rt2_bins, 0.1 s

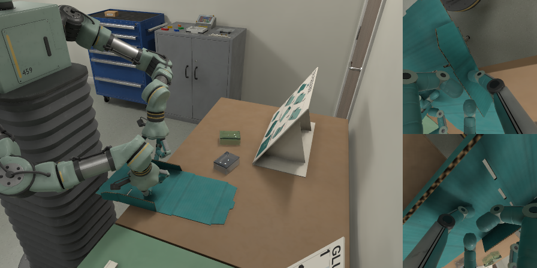R 489 -27 15, -14 38 -91, -33 85 41, 10, tips 0 1 146, 17 9 108, -16 10 109. L 439 100 36, 3 -22 -98, -15 96 -22, 13, tips 0 5 149, 16 -10 108, -16 -10 108. Base. Camera 926 -646 688, -32 79 -53, 92 38 1

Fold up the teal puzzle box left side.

0 128 128 128 128 128 128 224 128 128 128 128 128 128 128 128 128 128 125 125 132 129 126 226 128 127 127 128 128 128 128 128 128 128 128 128
